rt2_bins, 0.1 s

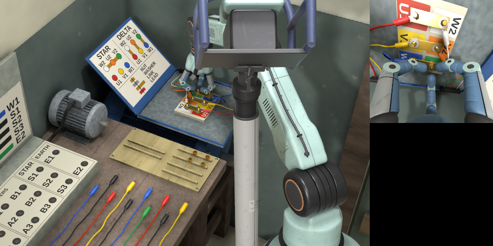R 616 27 33, 1 0 -100, 92 40 1, 20, tips 0 -18 132, 16 9 132, -15 9 132. Base. Camera -847 685 1344, 68 -28 -67, -37 -93 2

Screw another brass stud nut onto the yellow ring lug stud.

0 123 130 134 128 128 130 219 128 128 128 128 128 128 128 128 128 128 128 128
